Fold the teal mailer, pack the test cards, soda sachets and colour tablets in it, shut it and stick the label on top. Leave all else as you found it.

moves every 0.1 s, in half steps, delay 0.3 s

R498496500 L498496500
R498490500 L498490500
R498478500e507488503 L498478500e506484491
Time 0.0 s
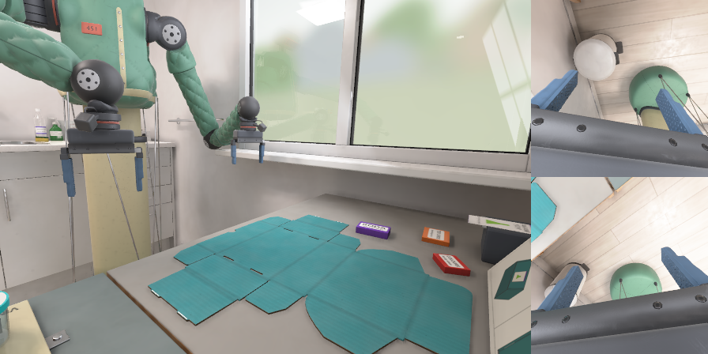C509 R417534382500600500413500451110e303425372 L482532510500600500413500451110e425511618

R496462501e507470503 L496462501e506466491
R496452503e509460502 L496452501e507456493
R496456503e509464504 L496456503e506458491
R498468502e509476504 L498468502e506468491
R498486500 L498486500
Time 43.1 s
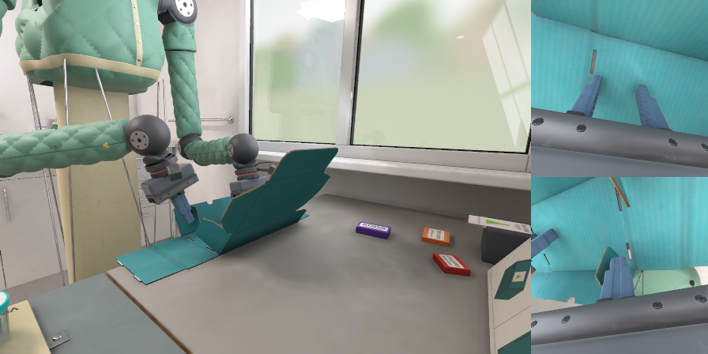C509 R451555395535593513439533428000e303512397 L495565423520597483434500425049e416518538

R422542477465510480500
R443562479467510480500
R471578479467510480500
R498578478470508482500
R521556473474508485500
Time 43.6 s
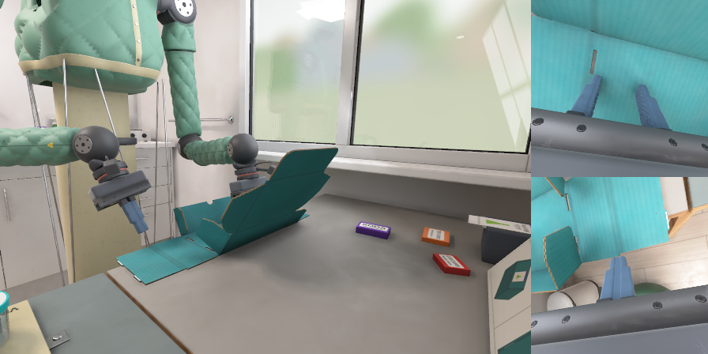C509 R428561387551584483438522425000e274505408 L495565423520596483434500425049e417518538

R531528471482506489500
R523510481489504494500
R509502494
hold
hold
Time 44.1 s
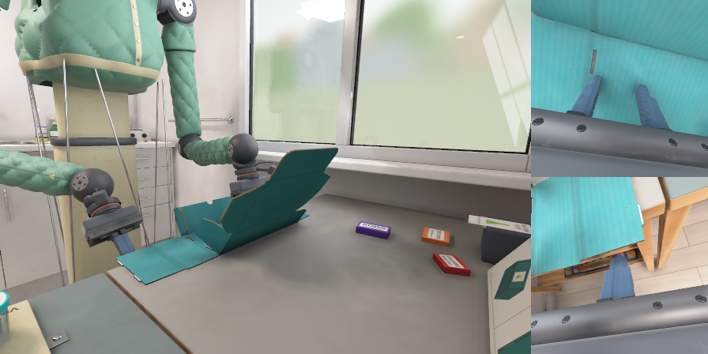C509 R430575380559571462435514425000e277508423 L495565423520597483434500425049e417518538

R505490497
R511478492502500500500
R508458490505500497500e496496468
R501442494510498498500e484490452
R505428503511488504500e486484423
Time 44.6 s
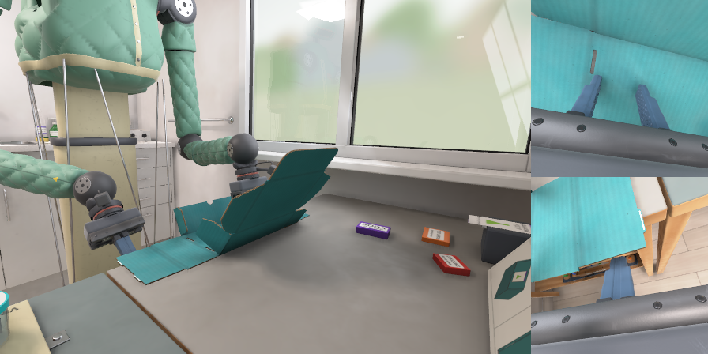C509 R431574380560570461435514425000e278508422 L495565423520597483434500425049e417518538

R513420516509478513500e499482394
R524420528507472515500
R535424540509468514500
R543432550509464514500
R548446558508464511500
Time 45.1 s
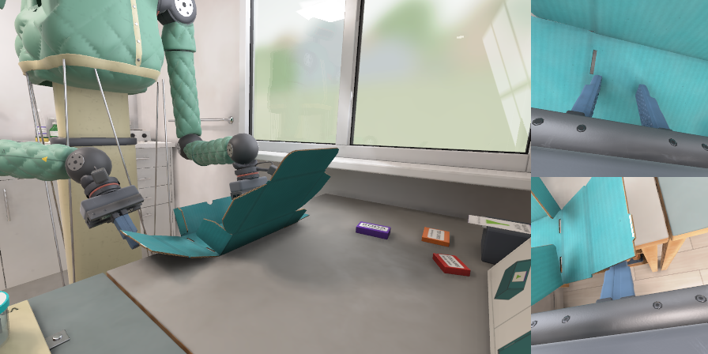C509 R433558380560575473442517420000e277505402 L495565423520596483435500424049e417518538

R554460563507464507500
R552476563505466503500
R547488560498470502500
R537494552495472503500
R509494543493470506500
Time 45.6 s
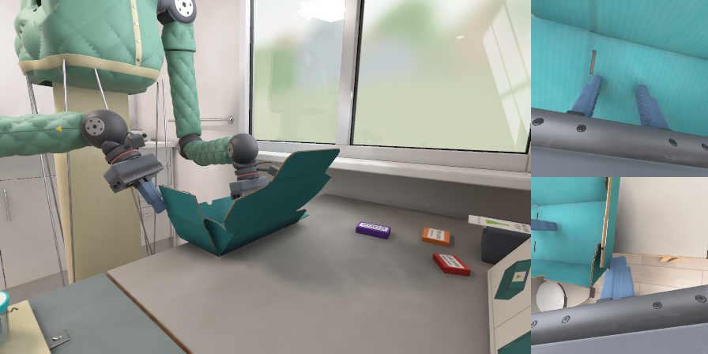C509 R445545394557582496467518407000e290504385 L495565423520597483435500424049e417518538

R481492538494468509500
R470492531494468511500
R479490519494468511500
R500488498492466512500
R518488480492466512500
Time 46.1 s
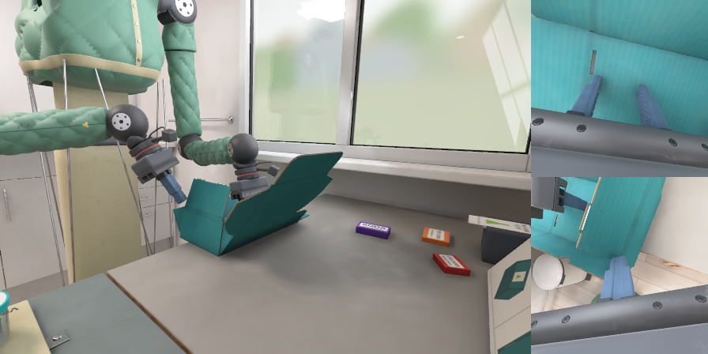C509 R448543405552585507493512401000e297503376 L495565423520597483434500425049e417518538

R529488474494466511500
R527488474494468511512
R527486472492468512500
R527488474492468512537
R527488474494468509500
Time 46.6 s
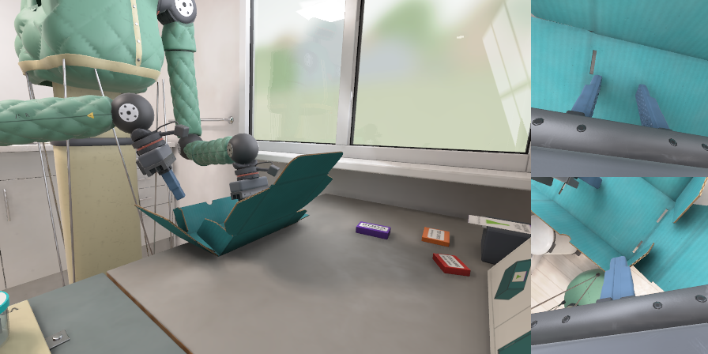C509 R450541402539591515522507403000e309497360 L495565423520597483434500425049e417518538

R527488472492466510528
R527490472492468512500
R529492472492468512528
R527498474494468511500
R527504474494468511528
